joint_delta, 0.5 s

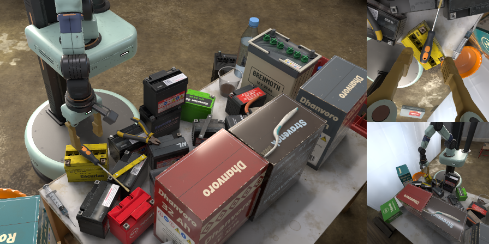R joints 33 34 110 0 36 -36, 300 -159 175, 0 0 -100, 5 -100 0, 50. Torso joints 349. Camera 898 -480 915, -46 52 -72, 70 71 7

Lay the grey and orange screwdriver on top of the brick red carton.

R500534502500463500492
